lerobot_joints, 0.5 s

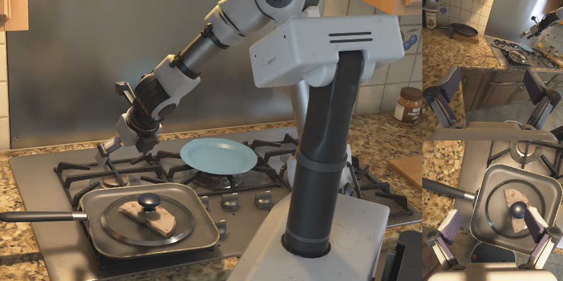R joints 163 13 126 -80 -25 -84, 522 -356 230, 45 -28 -85, -52 -86 0, 96. L joints 167 74 105 20 -52 90, 513 366 299, 41 -91 -7, -86 -41 30, 96. Torso joints 708. Camera -75 816 930, 29 -85 -44, -93 -37 9
{"right_j1.pos": 162.8, "right_j2.pos": 13.2, "right_j3.pos": 126.2, "right_j4.pos": -80.0, "right_j5.pos": -25.3, "right_j6.pos": -84.2, "right_grip.pos": 100, "left_j1.pos": 167.5, "left_j2.pos": 74.0, "left_j3.pos": 104.7, "left_j4.pos": 20.2, "left_j5.pos": -51.7, "left_j6.pos": 89.8, "left_grip.pos": 100, "t1.pos": 708.3}

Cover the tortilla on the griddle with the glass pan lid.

{"right_j1.pos": 162.7, "right_j2.pos": 13.6, "right_j3.pos": 126.2, "right_j4.pos": -80.7, "right_j5.pos": -25.5, "right_j6.pos": -83.8, "right_grip.pos": 100, "left_j1.pos": 167.4, "left_j2.pos": 74.0, "left_j3.pos": 104.7, "left_j4.pos": 20.3, "left_j5.pos": -51.7, "left_j6.pos": 89.8, "left_grip.pos": 100, "t1.pos": 708.3}
